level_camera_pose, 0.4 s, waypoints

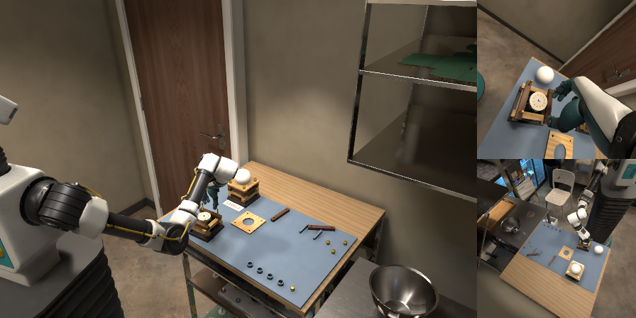R -150 839 1158, 0 100 -1, -64 1 77, 41, tips 15 19 124, 24 74 125, 6 75 125, -10 40 65, -21 40 59. Base. Camera 983, -2 48 87, 100 5 0
R462710540500600499436501577041t500500500i500500500m500500500r500500500l500500500 B500500500

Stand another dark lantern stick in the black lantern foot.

R466707540500600499440501580030t500504500i500493500m501497500r500500501l500500501
